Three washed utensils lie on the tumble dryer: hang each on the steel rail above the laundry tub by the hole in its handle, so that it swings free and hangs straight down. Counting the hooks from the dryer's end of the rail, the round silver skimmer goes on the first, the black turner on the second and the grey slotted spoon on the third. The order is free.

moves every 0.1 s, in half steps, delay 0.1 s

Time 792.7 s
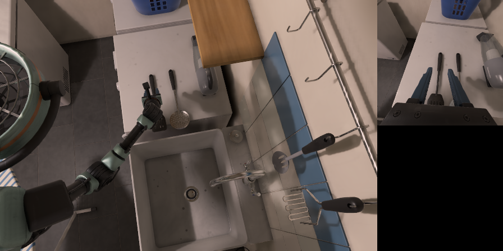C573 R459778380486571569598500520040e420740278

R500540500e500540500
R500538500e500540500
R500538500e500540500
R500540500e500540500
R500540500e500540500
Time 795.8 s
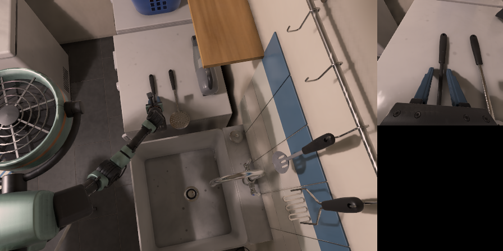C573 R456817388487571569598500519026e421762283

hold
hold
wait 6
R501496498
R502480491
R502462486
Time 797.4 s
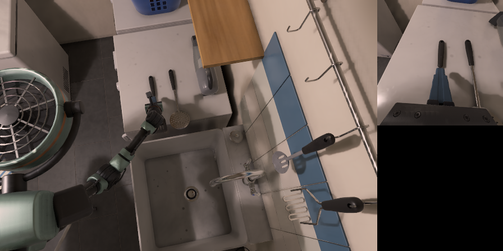C573 R457807384487571569598500519000e419765280

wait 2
R500502500500500500540
R500504500
R499510502
R497518500
R497526500500498500500
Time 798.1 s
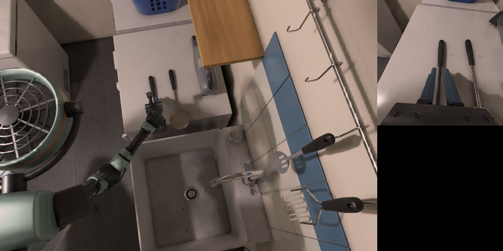C573 R457808384487571569598500519019e419765280

R499530502
R500526503
R500520506
R499514504
R499510504
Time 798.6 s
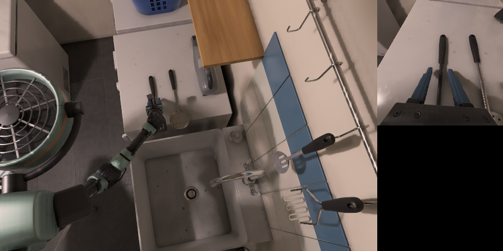C573 R456815385486571569598500520040e420764281

R500508503
R500504503
hold
hold
R500500500500500500460
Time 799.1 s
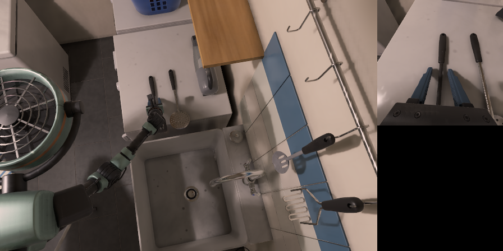C573 R456817386486571569598500520040e420763282

hold
hold
hold
hold
hold
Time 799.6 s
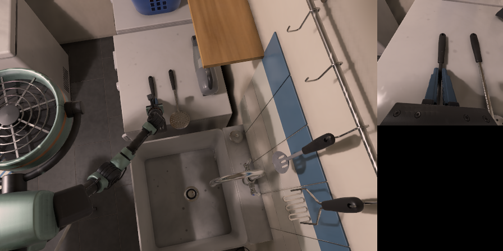C573 R456817386486571569598500520008e420763282

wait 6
R500498497
R501480493
R503462487
R503454484
R503458484
R503474490
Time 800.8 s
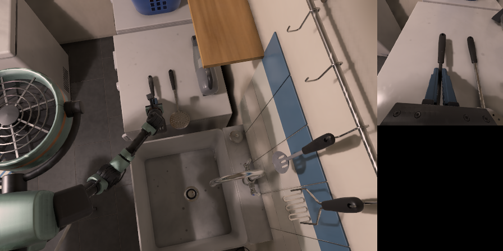C573 R457812384486571569598500519008e419765279

hold
hold
hold
hold
R500492500e498494499
R500478500e498480499
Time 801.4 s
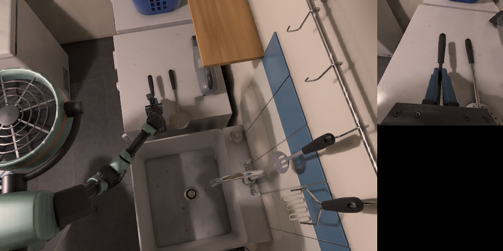C573 R457807382486571569598500519008e419766279

R498466499e498466499
R498454499e500458500
R500446500e500458500
R500452500e500460500
R500460500e500460500
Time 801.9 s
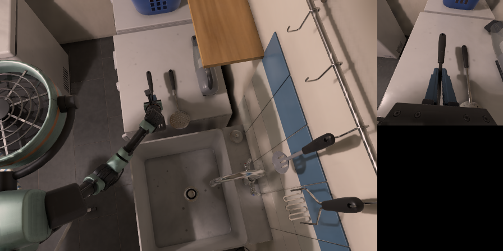C573 R457795382486571569598500519008e419757279

R500462500e500460500
R500462500e500460500
R500460500e500460500
R500460500e500460500
R500460500e500460500
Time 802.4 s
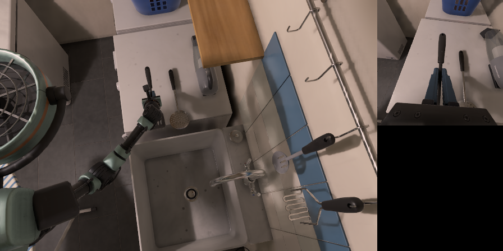C573 R457786382486571569598500520008e419746279

R500460500e500460500
R500468500e500460500
R500480500e500468500
hold
hold
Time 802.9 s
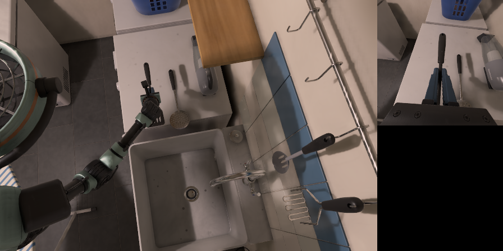C573 R457776382486571569598500520008e419735279

hold
hold
R507482495
R515464489504500501500
R522438484510500501500
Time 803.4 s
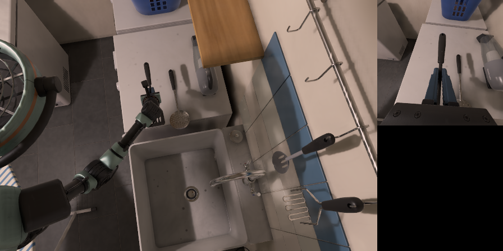C573 R458774381486570570598500519008e419735279

R518418479514500502500
R498406477520500504500
R477400478525500505500
R474398475528500508500
R486398467530500508500
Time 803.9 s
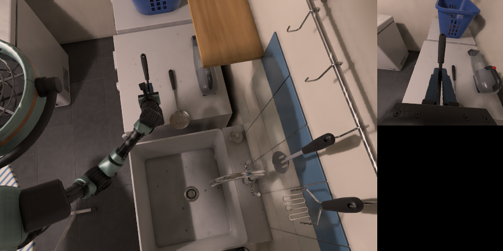C573 R458750375485556581598499519008e418738274

R506398463529498506500
R520398462529498506500
R527398463530500508500
R533402462532502506500
R538402462530506505500
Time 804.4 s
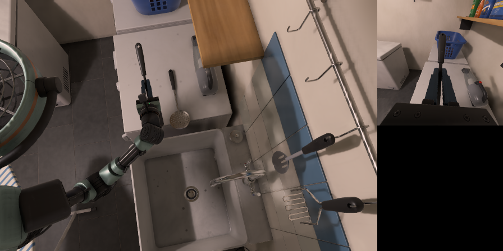C573 R461722365482530594598500519008e418741269

R542404460527512505500
R544410464523520504500
R544418467520528501500
R544420467518532500500
R546422465514534499500
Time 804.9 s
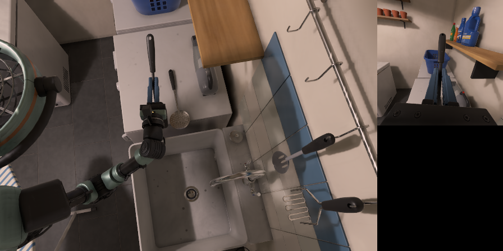C573 R473697354499508600600500501008e420740268

R548420462511536499500
R551420462510536498500
R552420461504536498500
R554420459500536500500
R551424459496536502500
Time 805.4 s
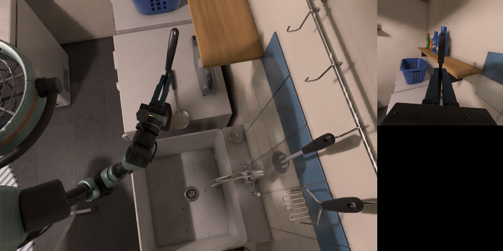C573 R485677345529500596596500471008e423738271

R550426461492536503500
R550430461489534506500e540432555
R550434461487532510500e528418569
R544438464485532511500e520406572
R541440464484532513500e515400566
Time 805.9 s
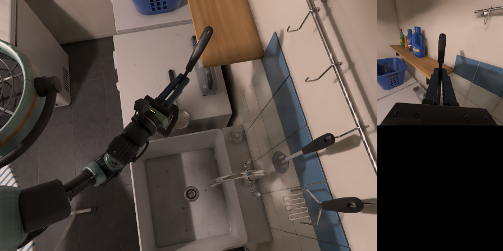C573 R501655333561512579579500439008e433721285

R541444464483530514500e514398554
R541444464484530515500e509396545
R538446464486528517500e503394537
R538446464486528519500e501390527
R537446463486528519500e498390517
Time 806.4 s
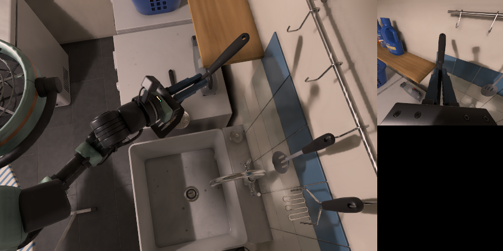C573 R511642324575531559562500421008e437692299

R537446463487528518500
R537444463489530519500e495390496
R538442462490528521500e489380488
R536440465492522519500e495380469
R538438464493518515500e509390447
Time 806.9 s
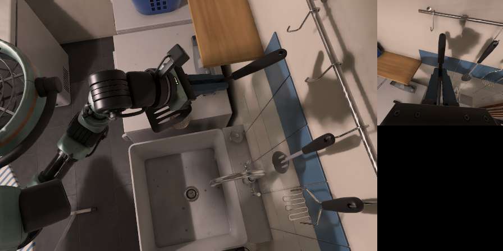C573 R522625313578554531537500407008e436660299

R531450474497510510500e518422442
R521468481499504504500e521458454
R512484492
hold
hold
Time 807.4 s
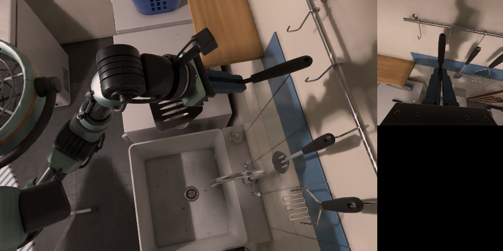C573 R528615307576560524530500405008e440641287

hold
hold
R507502482
R513504466
R512510468
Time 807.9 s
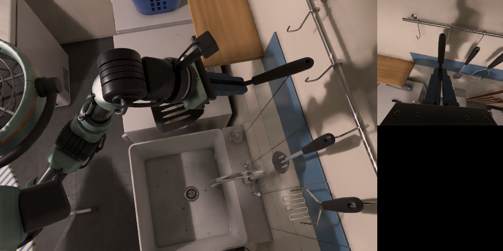C573 R529616305576560524530500405008e440641287

R507518480
R504524493500502500500
R500524500
R499524502
R501522498e495516515
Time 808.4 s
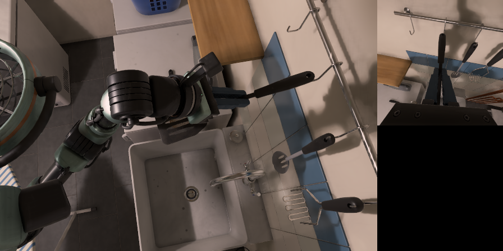C573 R530620301576560524530500405008e442647288

R501512498
R500504500
hold
hold
R502510504504502493500e490522521
R505522507506502484500e479548540
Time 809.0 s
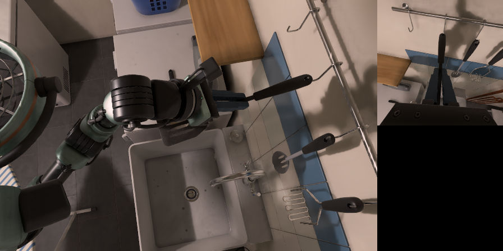C573 R530623301577560524530500405008e442649290

R508532509505504475500e475574547
R509534511508506470500
R512536510509508468500
R515536510508506470500
R518534510508506470500
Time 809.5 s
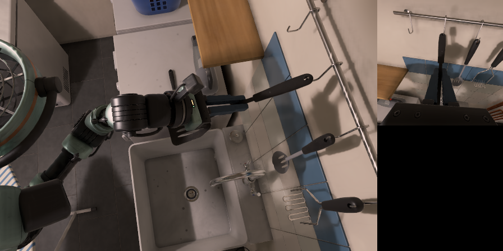C573 R532631303588541524526500403008e436670301

R518532510508506470500
R521532510508506470500e472582505
R524530512506506468500e468570504
R525528511506506468500e467564501
R526524509506506468500e471556496
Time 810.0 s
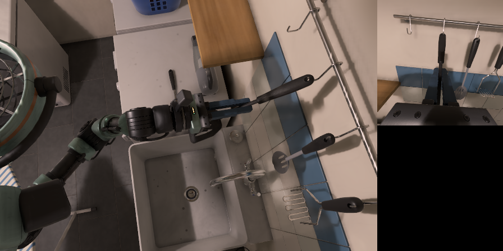C573 R538641306598509520520500402008e429694304

R529522509506504468500e482550490
R532520509505502467500e490548484
R536518507505500467500e503542479
R536516507506500468500e515538471
R539512507505500470500e528534461
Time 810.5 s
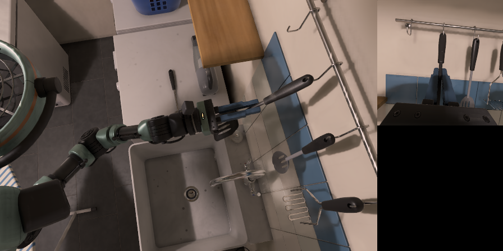C573 R546648309596476516517500401009e425708300

R539508507505500470500e540530453
R540504505506500468500
R540504505505500470500
R534502503504500474500
R526500501503500481500
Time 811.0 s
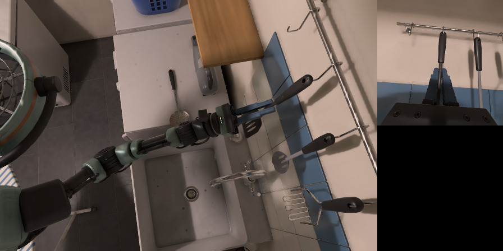C573 R557652311584448514516501401009e436717286

R513498500501500490500
hold
R500498500
hold
R500500500
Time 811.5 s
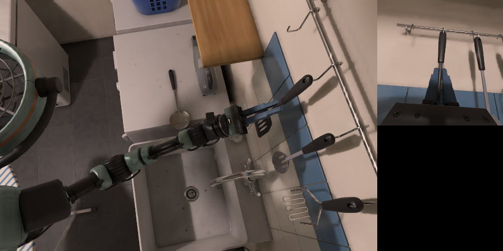C573 R560653311579440513516500401008e442715281

hold
hold
hold
R500500500500500500532
hold
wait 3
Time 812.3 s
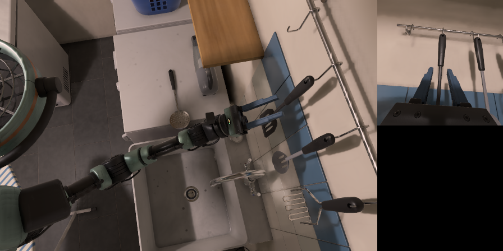C573 R560653311579440513516500401040e442715281

hold
hold
R487510500
R473522501500498500500
R456536505499492504500
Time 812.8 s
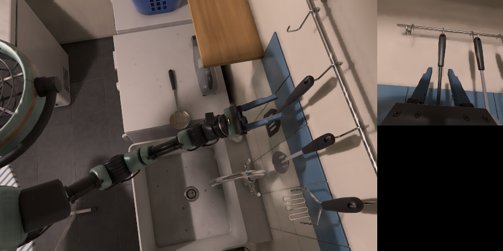C573 R559654311579440513516500401040e441717281

R444546510497484513500
R440550514494478519500
R443548517495474522500e454552474
R448546521493472523500e460542476
R448544524490472521500e466534476
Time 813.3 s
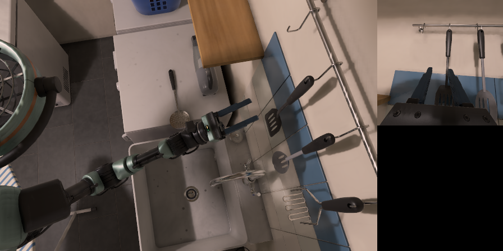C573 R545666314583452528532500405040e429732276

R448546527490472521500
R448546529489472519500
R450546531486472519500
R451548532486472519500
R452546535486472519500
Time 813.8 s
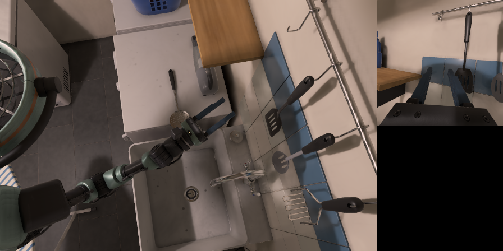C573 R532677320580470552554500416040e421740269

R453546536484472518500
R453546539483472517500
R453548542484472515500
R455546543483472514500
R458546543480472514500
